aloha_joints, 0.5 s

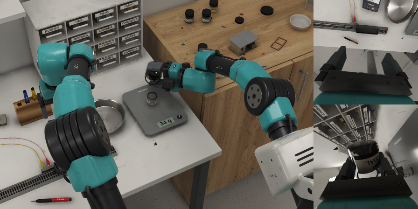R joints 6 70 50 85 46 -27, 896 -115 118, 64 75 -15, -19 -3 -98, 59. L joints -9 39 78 -22 67 18, 710 247 293, 0 0 -100, 0 -100 0, 94. Camera -318 391 1437, 61 -26 -75, -38 -92 1
[-0.155, 0.689, 1.367, -0.377, 1.169, 0.318, 1.00, 0.101, 1.220, 0.877, 1.490, 0.796, -0.467, 0.62]

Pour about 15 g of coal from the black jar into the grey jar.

[-0.155, 0.689, 1.367, -0.377, 1.169, 0.318, 1.00, 0.119, 1.221, 0.933, 1.633, 0.820, -0.899, 0.52]
